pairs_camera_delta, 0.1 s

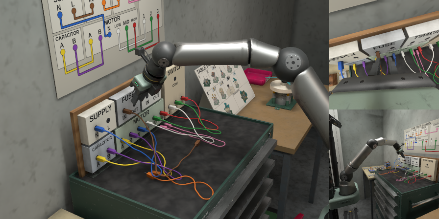R -90 -36 1363, -40 57 71, 68 -33 65, 22. Camera 1732, -3 -90 -43

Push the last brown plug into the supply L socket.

position x=+16 y=+1 z=+5 rotation rx=+0.3 ry=+8.1 rz=+3.9
